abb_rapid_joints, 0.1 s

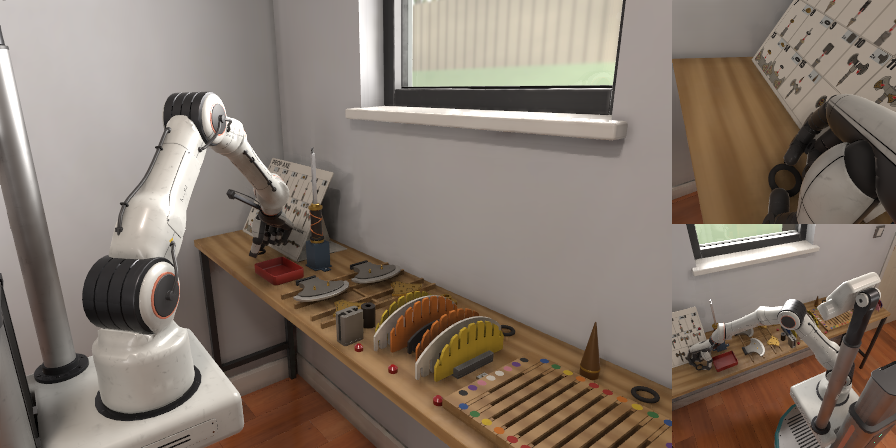R joints -42 39 89 48 25 -49, 522 577 28, -24 24 -94, 70 71 1, 19, tips 24 39 154, 24 94 156, 9 63 95, -14 60 84, -30 58 76. Torso joints 369. Base. Camera -50 -785 555, 51 81 -29, 84 -55 -4
MoveAbsJ [-42.4,39.0,89.3,47.8,25.4,-48.7], vmax, fine, tool0;
g_MoveTo 18.8;
Set_thumb [24.0,38.5,154.4];
Set_index [24.1,94.4,156.4];
Set_middle [9.2,62.9,94.9];
Set_ring [-14.0,59.5,83.8];
Set_little [-30.3,57.6,75.8];
Set_torso [369.1];
Set_base [0.0,0.0,0.0];

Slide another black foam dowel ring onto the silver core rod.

MoveAbsJ [-42.4,37.1,90.7,46.1,24.7,-45.5], vmax, fine, tool0;
g_MoveTo 15.4;
Set_thumb [24.0,40.9,153.9];
Set_index [24.2,92.3,155.8];
Set_middle [9.2,62.4,94.8];
Set_ring [-14.3,59.2,84.2];
Set_little [-30.3,57.6,75.4];
Set_base [-0.1,0.0,0.0];
